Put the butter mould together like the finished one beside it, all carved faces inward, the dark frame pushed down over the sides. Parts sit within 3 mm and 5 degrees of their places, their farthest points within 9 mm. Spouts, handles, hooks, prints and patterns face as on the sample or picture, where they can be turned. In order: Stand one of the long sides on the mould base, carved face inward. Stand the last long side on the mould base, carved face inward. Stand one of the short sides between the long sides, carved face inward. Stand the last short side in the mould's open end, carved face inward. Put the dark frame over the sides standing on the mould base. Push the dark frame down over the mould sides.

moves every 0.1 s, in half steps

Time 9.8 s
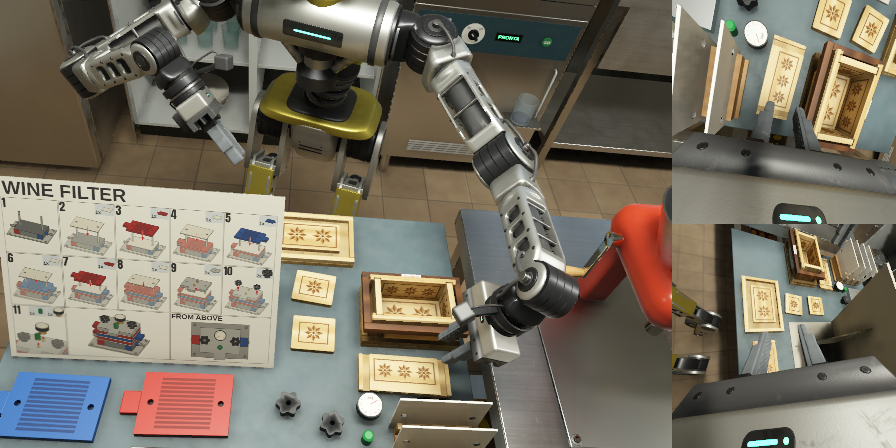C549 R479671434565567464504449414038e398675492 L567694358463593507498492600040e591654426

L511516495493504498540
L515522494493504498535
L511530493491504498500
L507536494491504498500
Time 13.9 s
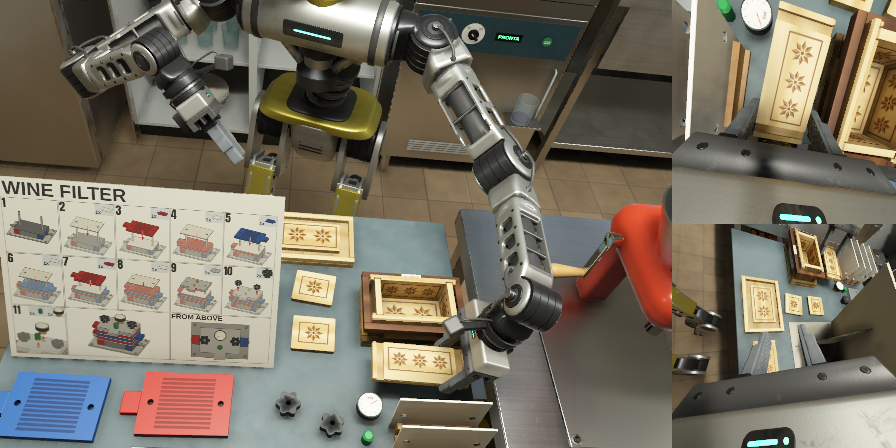C549 R479671434565567464504449414038e398675492 L569706357466594501503500600065e593660428

L511458501501498502500
L507444504501496504500
L499432511502496506500
L482430524503492512500
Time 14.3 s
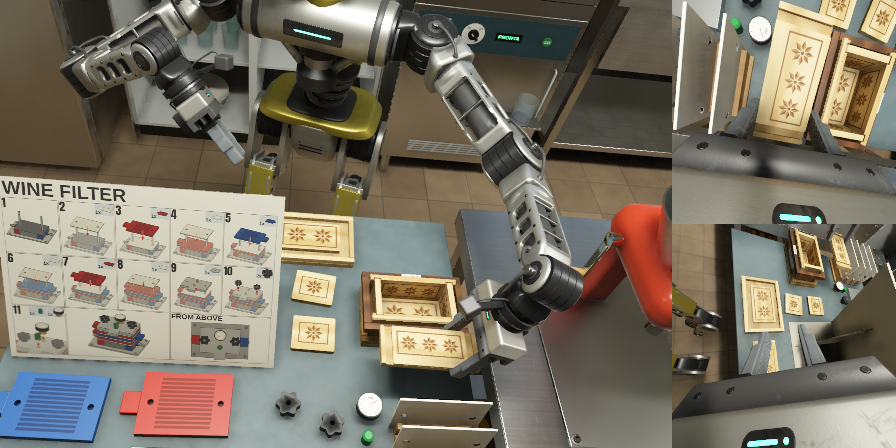C549 R479671434565567464504449414038e398675492 L570695358464593501500499600065e596656428

L466436536506488515500
L456450553509486518500
L448464568512486522500
L444478577516486522500e539536537
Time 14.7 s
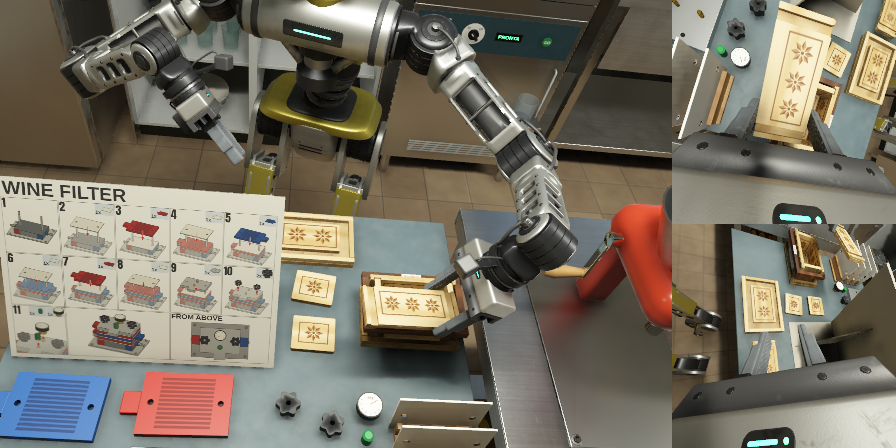C549 R479671434565567464504449414038e398675492 L560683369452588501490493599065e605659434

R502500499 L442488582519484524500e535540538
R506500498499498502500 L442494582521484523500
R514498496497494505500 L444496582525486522500
R523496494494488508500 L443496580527488522500
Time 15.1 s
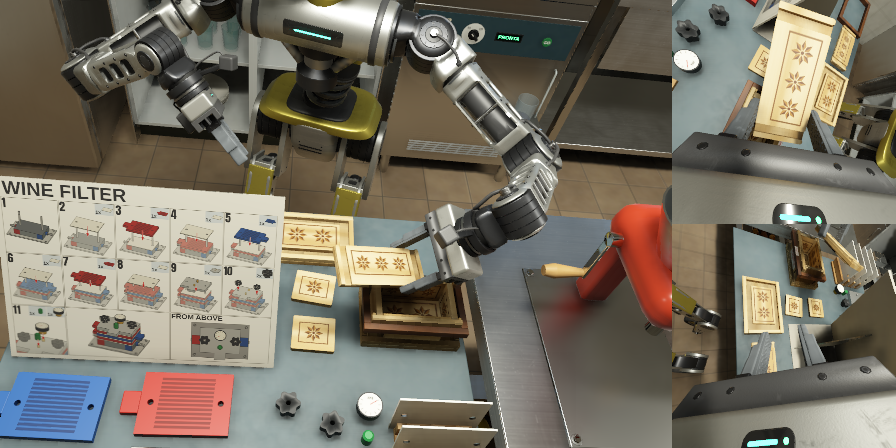C549 R481670433564568465508448415038e399675490 L546681389436576509481473594065e612666442

R531494492493484512500 L444498577529488521500
R541492491492482515500 L448496574530490519500
R547492489490480517500 L449494572532492518500
R549490489488478518500 L449494570533492516500
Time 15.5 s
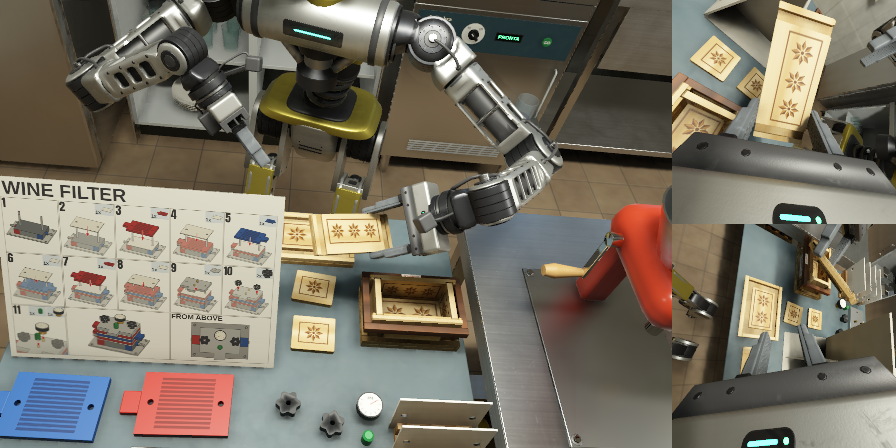C549 R490669431561573469527445421038e405672478 L534680406425564520479449584065e616670448

R549490489488476516500 L450494568532494512500
R549492489490476515500 L454496566534496509500
R548492487490478517500 L456500566534498509500
R542492488490480515500 L460502559531500508500
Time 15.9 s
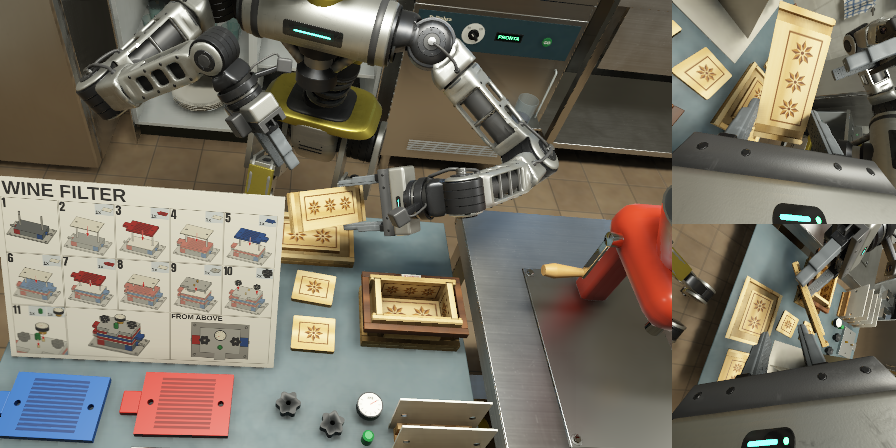C549 R501667428556578474547443433038e415666467 L524680421421551533481429567065e616674451

R535492491491484513500 L466502549526500505500
R525494493494488508500 L476504534519500501500
R515496496497492505500 L485504521511500501500
R508498498 L492502510504500501500
